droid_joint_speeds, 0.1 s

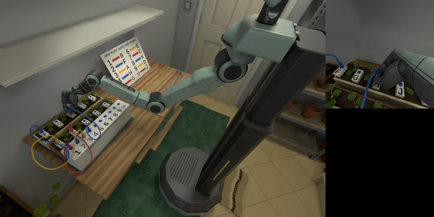R joints -22 41 75 8 -71 35, 781 359 931, 1 51 -86, 100 -4 -1, 3, tips 20 41 149, 21 72 151, 8 54 76, -14 51 68. Torso joints 570. Base. Camera 78 675 1613, 27 -64 -72, -88 -47 9

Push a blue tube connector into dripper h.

[0.00, 0.00, 0.00, 0.00, 0.00, 0.00, 0.95, -0.002, -0.030, -0.010, -0.011, 0.029, -0.007, 0.000, 0.000, 0.000, 0.000, 0.000, 0.000, 0.000, 0.000, 0.000, 0.00]
